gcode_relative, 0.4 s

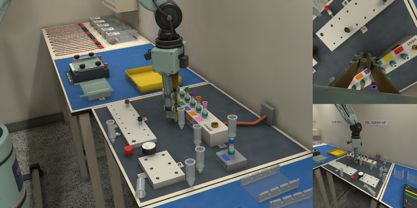R 707 -192 44, 0 1 -100, 70 71 0, 15. Base. Camera 307 -1204 600, 29 85 -44, 93 -35 -7

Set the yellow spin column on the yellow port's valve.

G91 G1 X0.8 Y0.7 Z13.1 A0.0 B0.1 C-0.5 S11.1
